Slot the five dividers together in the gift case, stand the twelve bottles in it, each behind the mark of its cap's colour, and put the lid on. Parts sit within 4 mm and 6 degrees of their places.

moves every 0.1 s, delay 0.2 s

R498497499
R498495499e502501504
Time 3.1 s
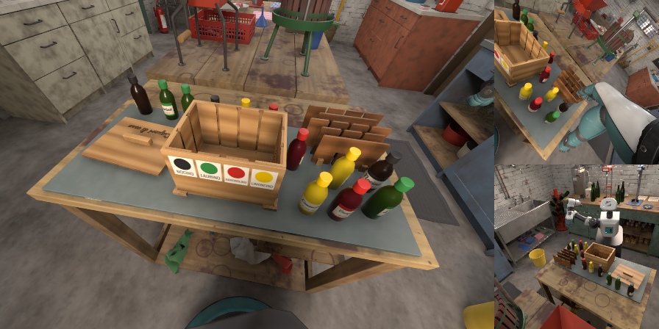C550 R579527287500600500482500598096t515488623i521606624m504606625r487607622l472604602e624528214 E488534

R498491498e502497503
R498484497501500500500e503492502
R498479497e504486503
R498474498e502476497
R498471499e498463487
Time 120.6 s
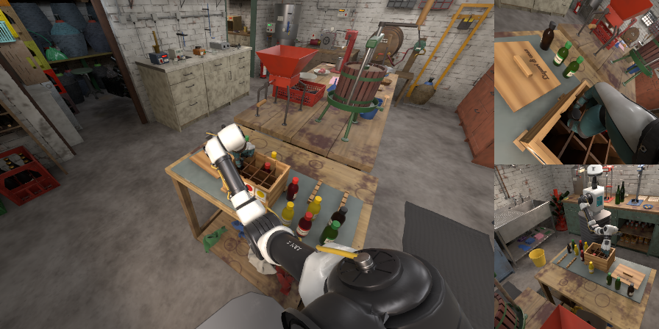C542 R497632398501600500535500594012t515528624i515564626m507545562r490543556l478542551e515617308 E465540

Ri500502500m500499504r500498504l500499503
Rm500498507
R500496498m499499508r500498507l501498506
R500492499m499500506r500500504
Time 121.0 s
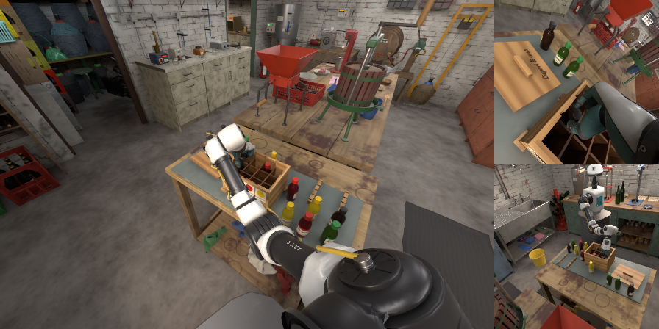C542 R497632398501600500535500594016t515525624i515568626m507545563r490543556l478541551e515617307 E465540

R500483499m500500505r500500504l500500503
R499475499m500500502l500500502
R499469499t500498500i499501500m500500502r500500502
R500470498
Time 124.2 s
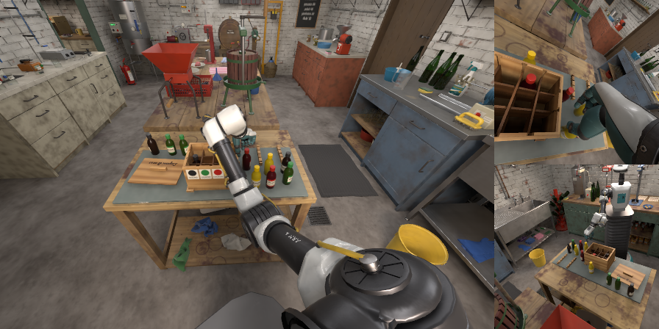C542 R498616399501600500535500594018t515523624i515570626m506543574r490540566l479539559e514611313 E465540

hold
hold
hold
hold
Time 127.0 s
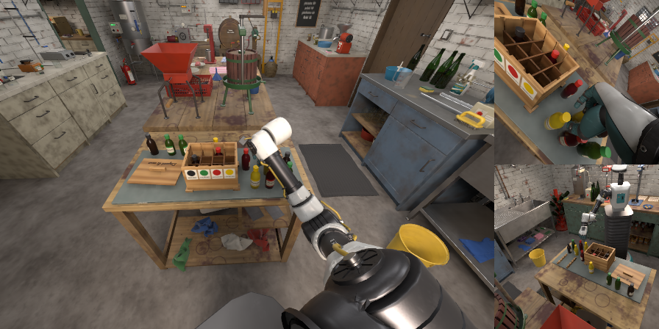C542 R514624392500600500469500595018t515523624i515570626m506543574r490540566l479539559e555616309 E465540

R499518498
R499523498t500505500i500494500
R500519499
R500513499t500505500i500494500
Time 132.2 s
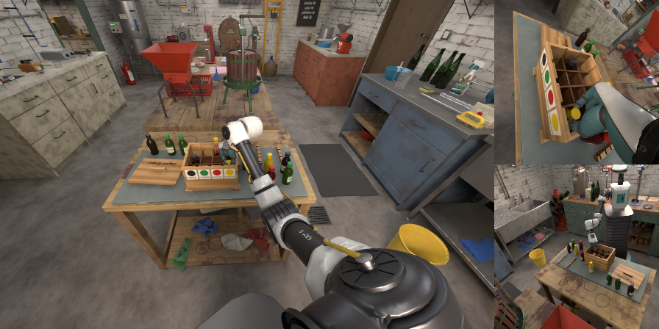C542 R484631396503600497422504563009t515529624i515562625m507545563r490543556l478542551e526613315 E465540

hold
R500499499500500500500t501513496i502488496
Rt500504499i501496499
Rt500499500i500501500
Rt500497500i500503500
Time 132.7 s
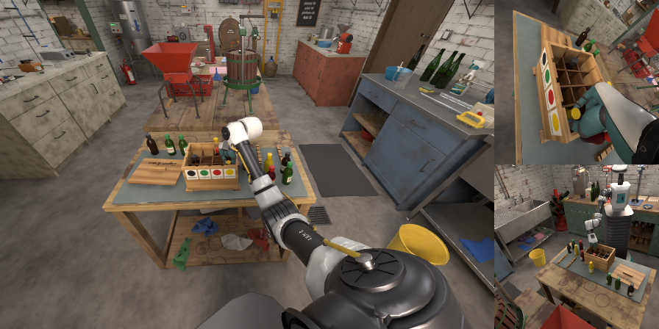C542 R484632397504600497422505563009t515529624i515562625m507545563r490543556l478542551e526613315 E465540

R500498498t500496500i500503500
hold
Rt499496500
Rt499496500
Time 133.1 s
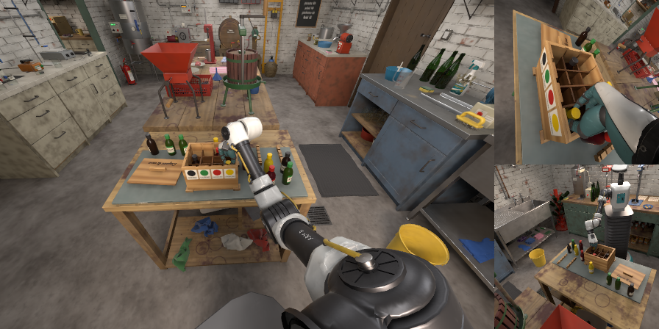C542 R484632397504600497422505563012t516528624i515565625m507545563r490543556l478542551e526613315 E465540

R501497498t499495501
R501491498
R501482499500501500500t498492501i499503500m500500502r500499501l500499501
R504472504500505500500t498493500m500499506r500499502
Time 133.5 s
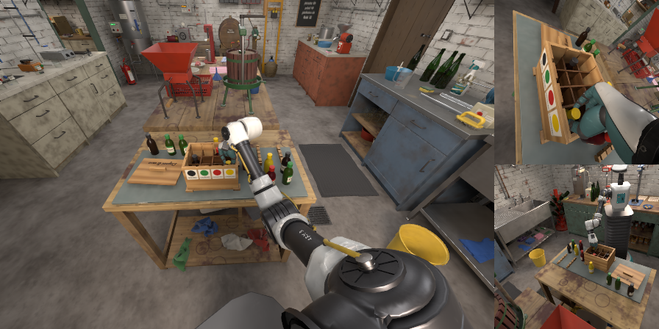C542 R484631396504600497422505563013t516527624i515566626m507545563r490543556l478542551e526613315 E465540

R508468511501511501500t499496500i500503500r500498506l500499504
R515474519501516501500m500500505r500499504l501499503
R519483526501519501500t499502500m500501504r500498506l501499506
R522493530501520501500t500504500m500501504r500499505
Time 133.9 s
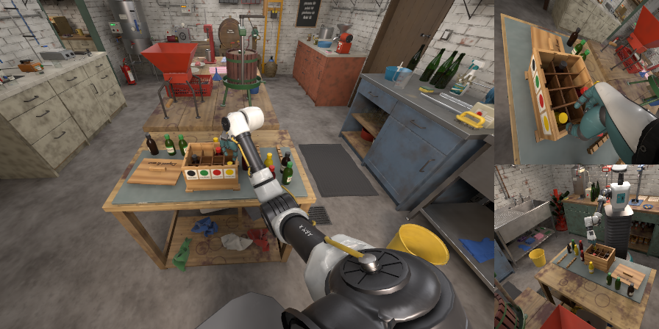C542 R486621400502600497429504570022t515520625i515570626m507544568r490541560l478540553e526609318 E465540

R523498531502521501500m500500502l500499504
R523502530502521500500m500500502r500500502l500500502
R521504528502520500500r500500501
R518505525502515500500m500500502
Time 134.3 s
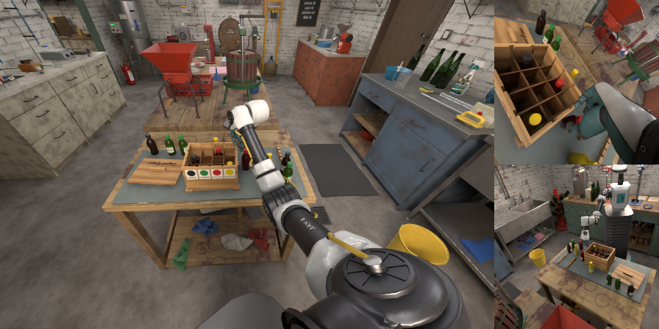C542 R495619412500600498452502587019t515523625i515570626m507544572r490540565l478539559e527604322 E465540

R515505520501509500500
R509505512501504500500
R504505504
R501503499
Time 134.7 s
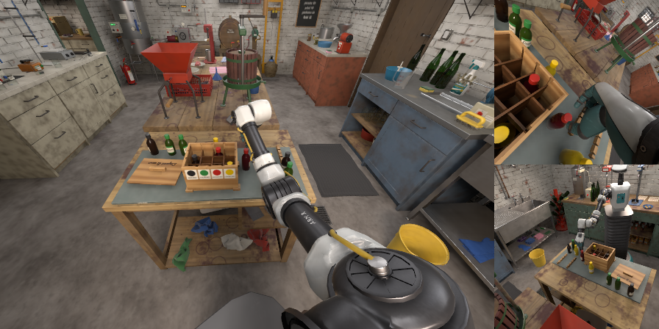C542 R503622422500600499468501595019t515523625i515570626m507544574r490540566l478539559e526600325 E465540

hold
R499498498
hold
hold
R500503498
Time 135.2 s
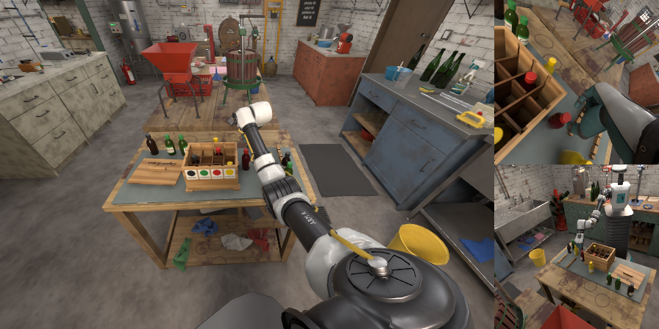C542 R503624423500600500469500595019t515523625i515570626m507544574r490540566l478539559e526599325 E465540

R500510498500501500500
R500518498
R500522498t500507500i500494500
R501519498
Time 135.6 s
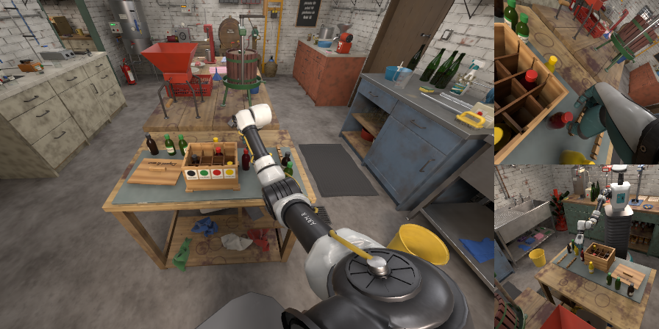C542 R503627423500600500469500595019t515523625i515570626m507544574r490540566l478539559e526600325 E465540

R500512498t500507500i500494500
R500505498t500501500i500494500
Rt500504499i500496499
Rt501511497i501491497m500499498r500500499l501500499
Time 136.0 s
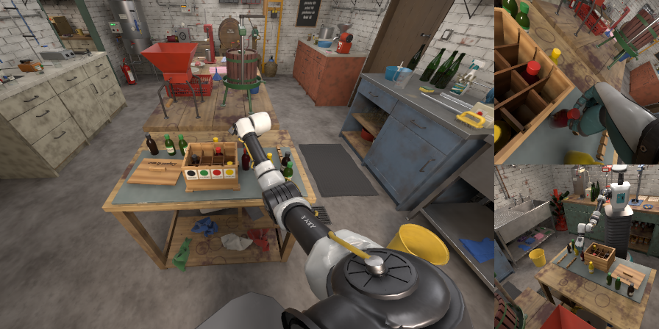C542 R503634423500600500470500595011t515529625i515565626m507544574r490540566l478539559e527603323 E465540

Rt502518495i503485495m500500497r500500497l501500497
Rt502519494i503483494
Ri503482494m500500497r500500497l500500497
Rm500500497r500500497l500500498
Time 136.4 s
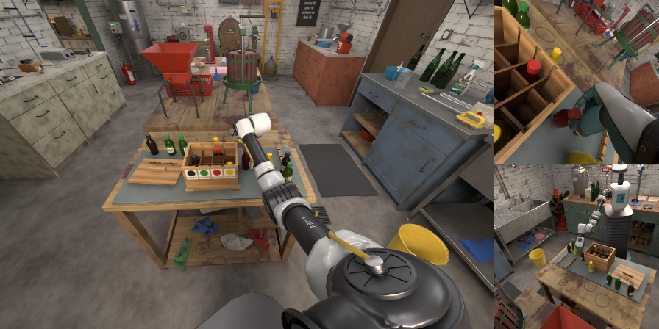C542 R503634423500600500470500595008t515530625i516564625m507544572r490540564l479539557e527603323 E465540

R499495499m500500497l500500498
R499489499m500500497r500500497l501501498
R499476499
R500460498501500500500m500500497r500501497l500501498
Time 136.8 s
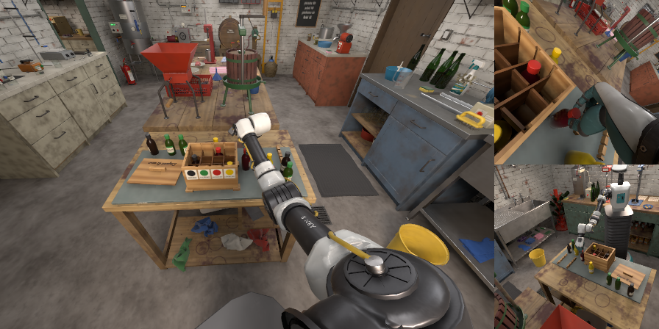C542 R503634423500600499470501595008t515531625i516563625m507544569r490540561l479540555e527603323 E465540

R500448498
R500443498m500500497l500500498
R500443498
R498443498m500501498r499501499l500501499
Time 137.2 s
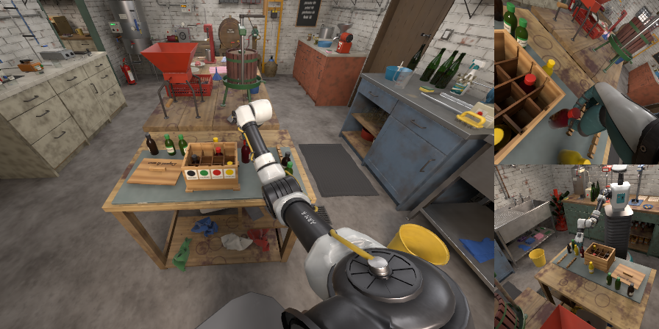C542 R503619422500600500470500595008t515531625i516563625m507544565r490541558l479541552e526599325 E465540

R490448494
R478456488
R466468482r500502499
R456480478
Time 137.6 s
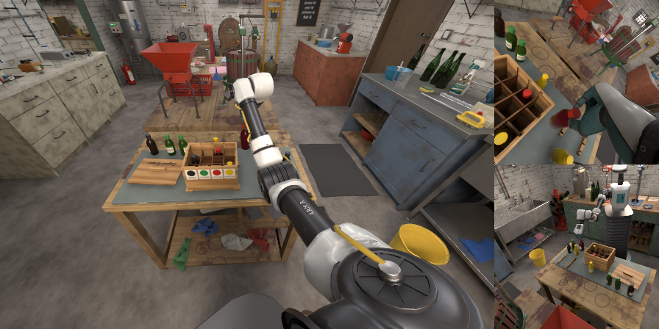C542 R501598421500600500470500595009t515531625i516563625m507545563r490541557l478542551e523590330 E465540

R452490476
R452498476
R459501479
R468504483
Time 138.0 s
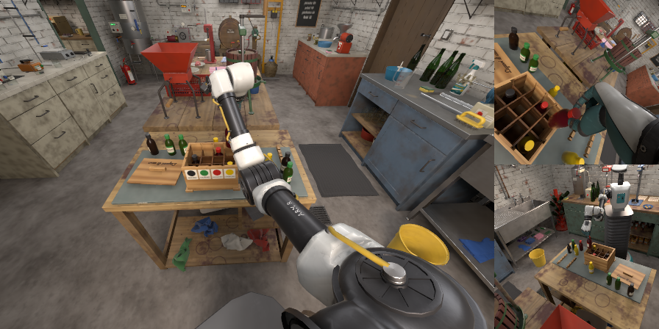C542 R484592413500600500470500595009t515531625i516563625m507545563r490543556l478542551e511588328 E465540

R479503489
R489503494
R496501497
R499499498
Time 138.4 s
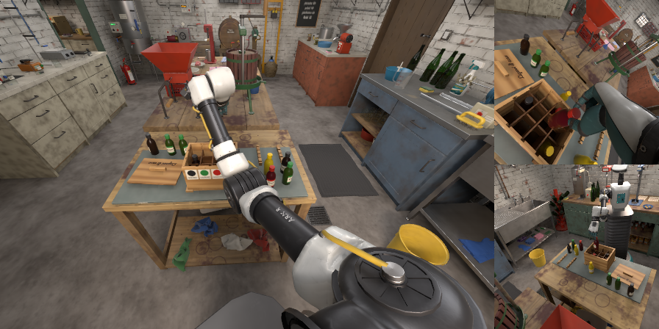C542 R472594408500600500470500595009t515531625i516563625m507545563r490543556l478542551e502590323 E465540

hold
hold
hold
hold
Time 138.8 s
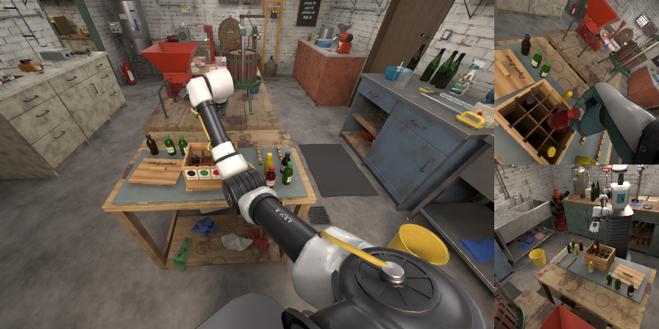C542 R472595408500600500470500595009t515531625i516563625m507545563r490543556l478542551e501590323 E465540

R500503498
R500510498
R500520498
R500526498
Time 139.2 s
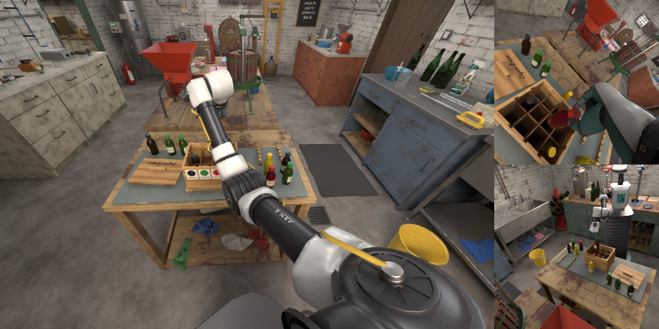C542 R471596408500600500470500595009t515531625i516563625m507545563r490543556l478542551e501590322 E465540

R500526498
R500524498
R500526499
R500530499
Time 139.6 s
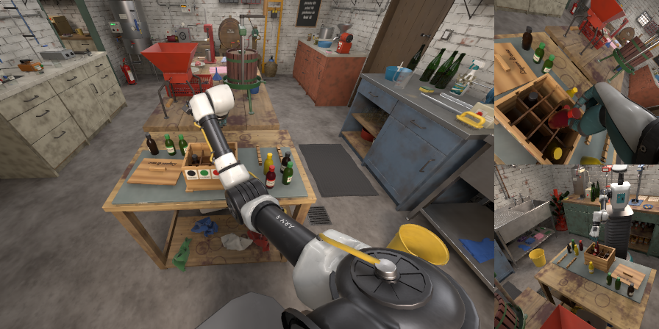C542 R472605408500600500470500595009t515531625i516563625m507545563r490543556l478542551e503596320 E465540

R500535498
R500537498
R500533498
R500525498
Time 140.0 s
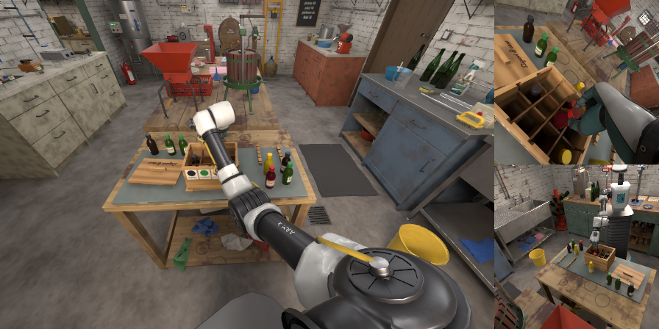C542 R472620408500600500470500595009t515531625i516563625m507545563r490543556l478542551e505602317 E465540

R500517498
R499511498
R499504499
hold
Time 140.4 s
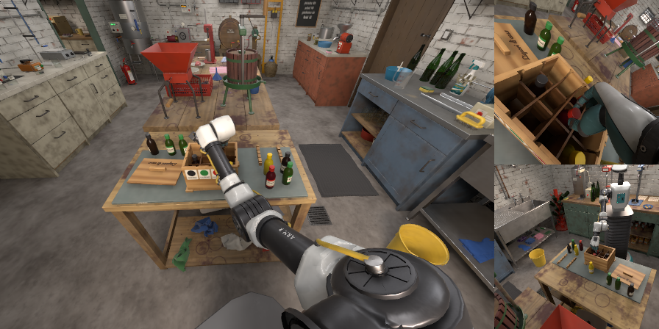C542 R472631408500600500470500595009t515531625i516563625m507545563r490543556l478542551e506607314 E465540

R500498498
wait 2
R500499499t501509498i501491498
Rt500501500i500499500
Rt500498500i500502500
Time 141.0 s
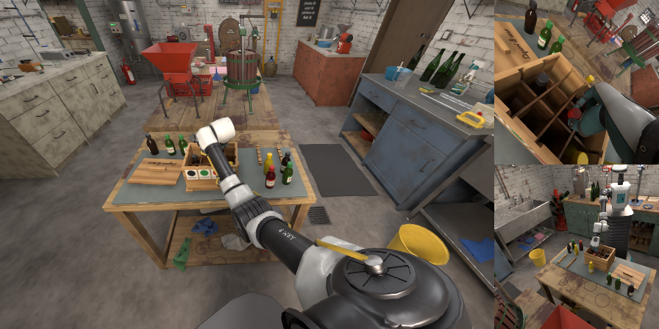C542 R472632408500600500470500595009t515531625i516563625m507545563r490543556l478542551e507607314 E465540

Rt500496500i500504500
Rt500494500i500505500m500500502r500499502l500499501
Rm500499507r500500504l500500503
Rt500498500m500498507r500499504l500499503
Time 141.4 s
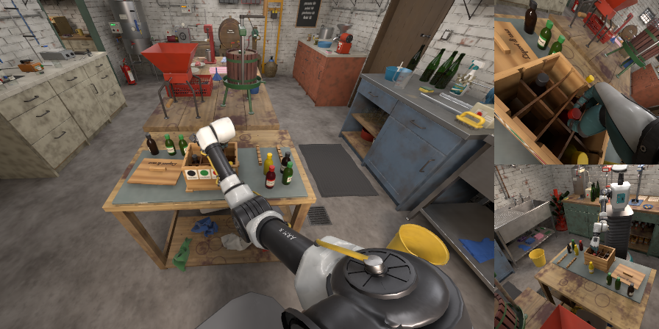C542 R472632408500600500470500595013t515528625i515566626m507545563r490543556l478542551e507607314 E465540

Rm499499507r500497504l501498505
R500494498m499500505r500498504l501498504
R500488498m500500502r500498504l500500503
R502481499m500500502r500500502l500500502
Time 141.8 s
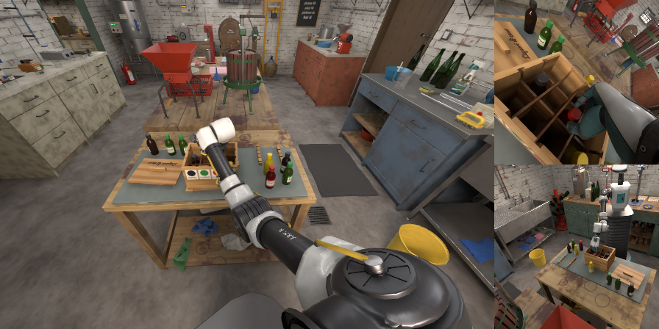C542 R472632408500600500470500595018t515524625i515570626m507543569r490542560l478541554e507607314 E465540

R507477500r500500502l500500502
R519478501t500499500r500500502
R535481502r500500502
R548487503
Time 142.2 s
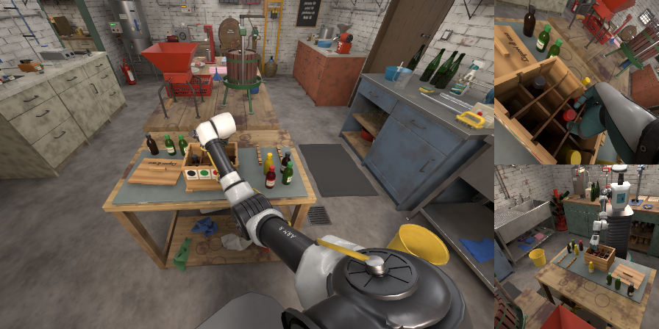C542 R472627408500600500470500595018t515524625i515570626m506543573r490540564l478540558e507606315 E465540

R555492504
R556495505500499500500
R555497505
R555498504
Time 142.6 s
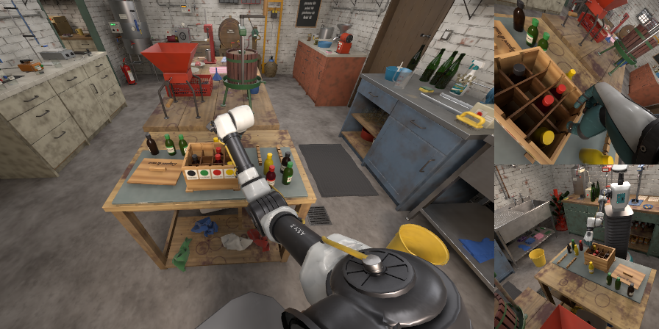C542 R490621410500600500470500595018t515523625i515570626m506543574r490540566l478539559e520608318 E465540

R555499504
R553499504
R549500504
R539500503
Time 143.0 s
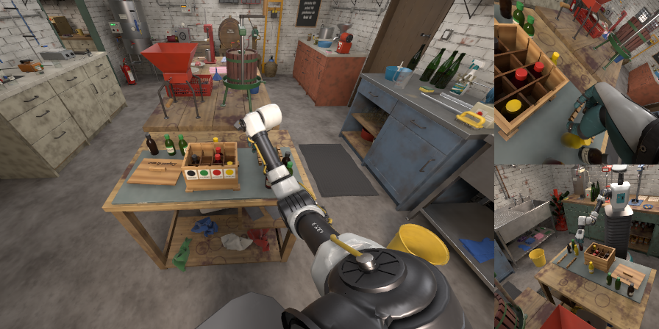C542 R512621412500600500469500595018t515523625i515570626m506543574r490540566l478539559e540608320 E465540

R528500501
R517501500
R507503499
R502504499
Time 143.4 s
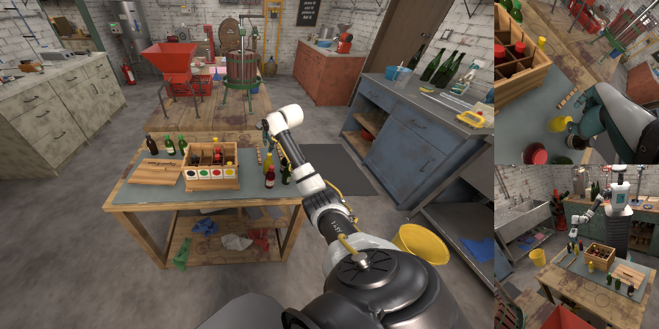C542 R528622413500600500469500595019t515523625i515570626m506543574r490540566l478539559e555605319 E465540

hold
hold
hold
hold
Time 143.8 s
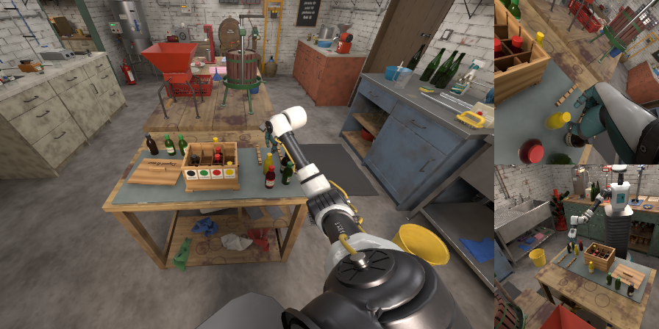C542 R530624414500600500469500595019t515523625i515570626m506543574r490540566l478539559e558605319 E465540

R499498498
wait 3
R500503498
R500510498
R500518498
R500521499t501507500i500494500
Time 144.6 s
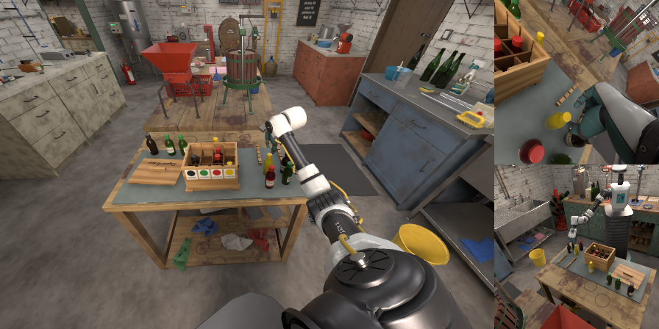C542 R530624413500600500469500595019t515523625i515570626m506543574r490540566l478539559e558605318 E465540

R500519498
R499512498t500507500i500493500
R499505498t500505500i500493500
Rt500504499i500494499
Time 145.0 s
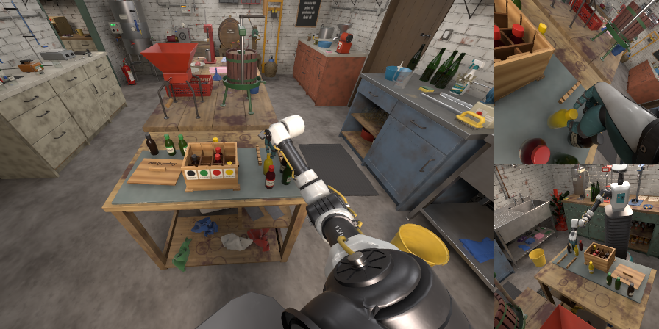C542 R531632413500600500469500595012t515528625i516566626m506543574r490540566l478539559e557608316 E465540

R500500498500501499500t501510497i501488496m500500498r500501498l501500498
Rt502516494i503483493m500500497r500500497
Rt502518494i503482493m500500497r500500497l501500497
R500499499i503483494m500500497r500500497
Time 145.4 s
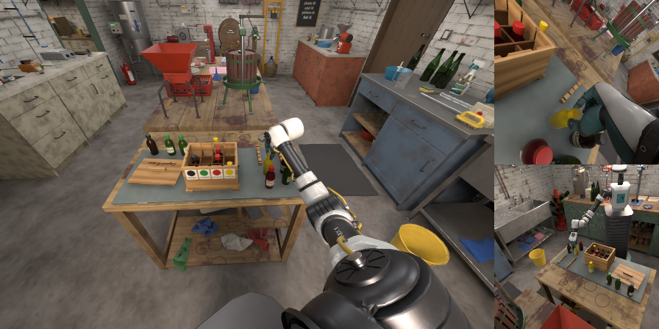C542 R530634413500600500469500595009t515529625i515564626m506543573r490540566l479539559e557608316 E465540

Rm500500497r500500497l500500498
R500494499m500500497r500500497l500500498
R500487498
R498473499m500500497r500500497l501501498
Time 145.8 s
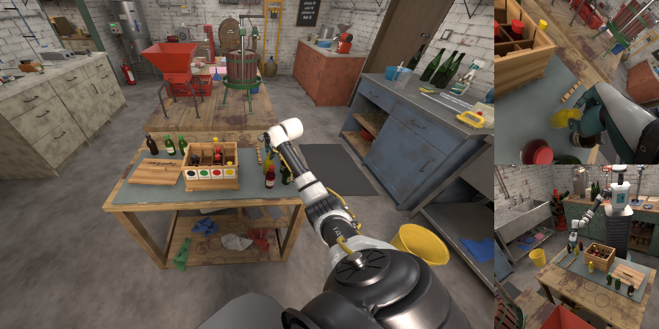C542 R530634414501600500469500595008t515530624i515563625m506544569r490540562l479540556e557608316 E465540

R495456498
R488446497m500500497r500501497l500501498
R480443496
R470446495m500501498l500501498
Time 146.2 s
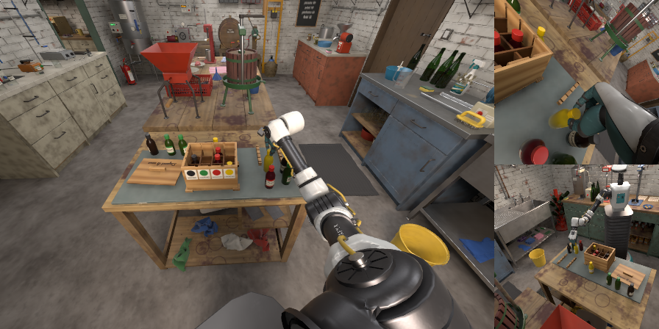C542 R530626413501600500470500595008t515530624i516563625m506544566r490540559l479540553e556606318 E465540

R462450495
R455458494m500501498r499501499l500501499
R450465493500499500500
R446473492
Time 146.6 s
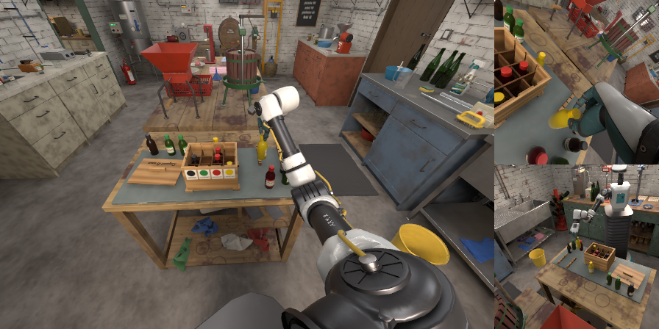C542 R521607412501600500470500595009t515530624i516563625m506544564r490541557l479541551e544600325 E465540

R444480491r500502500
R448486492
R456493493
R469498495
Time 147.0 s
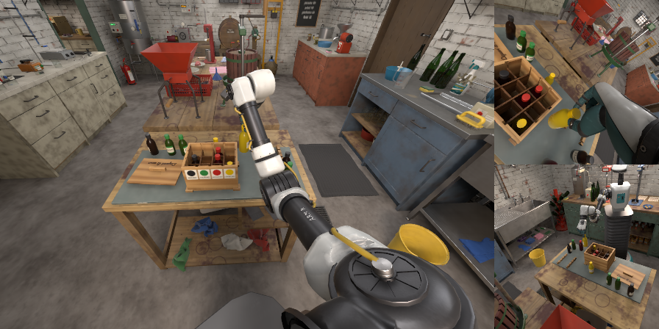C542 R498594410500600500469500595009t515530624i516563625m507545562r490542556l478542551e522595327 E465540

R483502496
R493502498
hold
hold
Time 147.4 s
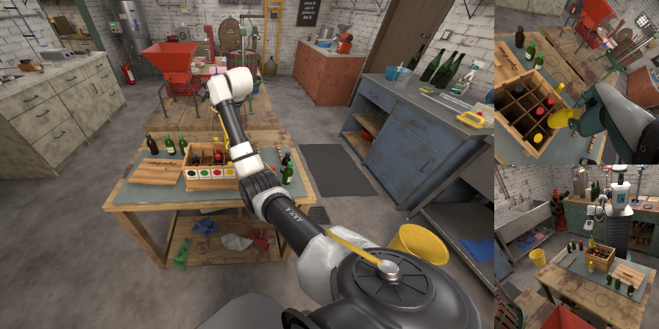C542 R485594409501600500469500595009t515530624i516563625m507545562r490543556l478542551e511593325 E465540

hold
hold
hold
hold
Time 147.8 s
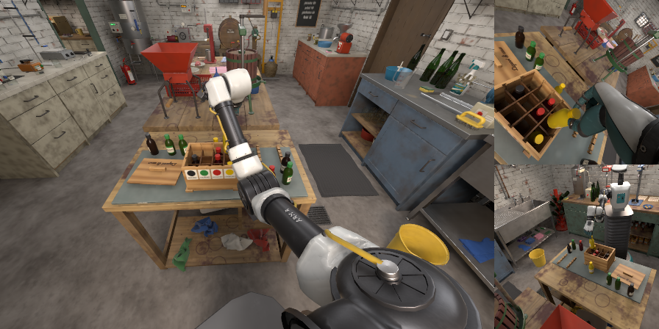C542 R484595409501600500469500595009t515530624i516563625m507545562r490543556l478542551e510594325 E465540

R501503498
R502510499500501500500
R502520499
R502526499
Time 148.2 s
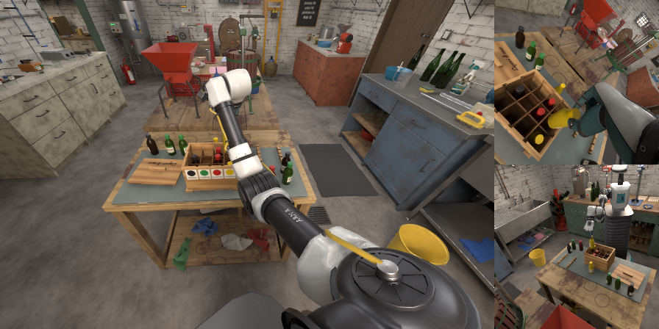C542 R484595409500600500469500595009t515530624i516563625m507545562r490543556l478542551e510594325 E465540

R501526498
R501524498
R500526498
R500530498
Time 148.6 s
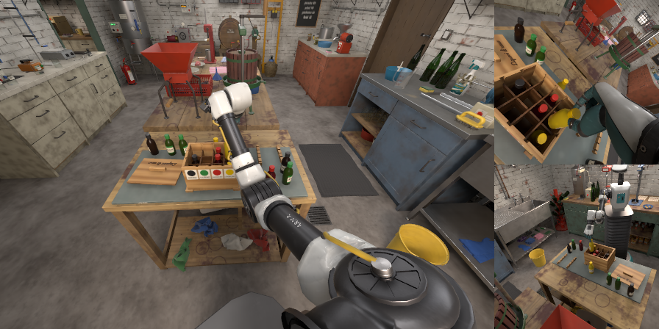C542 R485605409500600500470500595009t515530624i516563625m507545562r490543556l478542551e513600322 E465540

R499535498
R499537498
R500533498
R500526499
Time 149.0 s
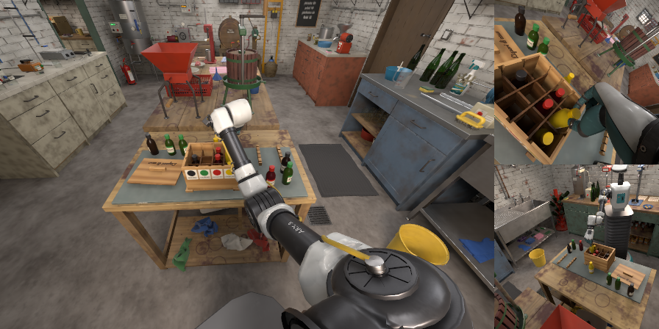C542 R485618409501600500470500595009t515530624i516563625m507545562r490543556l478542551e515606318 E465540

R500517499
R500511498
R500503498
hold
